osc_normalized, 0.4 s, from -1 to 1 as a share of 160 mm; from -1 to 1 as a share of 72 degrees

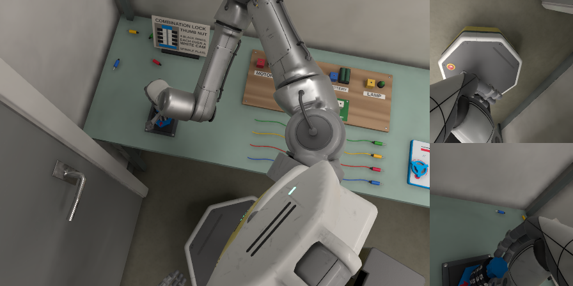R 525 -241 897, 0 0 -100, 91 -41 0, 30, tips 14 26 134, 25 72 135, 7 72 135, -11 46 60. L 216 181 728, -13 -99 2, 16 0 99, 104, tips 9 10 133, 25 -112 135, 6 -113 135, -11 -113 131. Base. Camera 162 35 1920, 14 -25 -96, -85 -52 1

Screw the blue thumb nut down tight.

[-0.004, 0.001, 0.013, -0.005, 0.004, 0.365, 0.15, -0.006, -0.038, 0.006, 0.000, 0.047, 0.000, 0.003, 0.061, 0.002, 0.000, -0.021, 0.049, 0.000, 0.000, 0.000, 0.000, 0.000, 0.000, -1.00, 0.000, 0.000, 0.000, 0.000, 0.000, 0.000, 0.000, 0.000, 0.000, 0.000, 0.000, 0.000, 0.000, 0.000, 0.000]
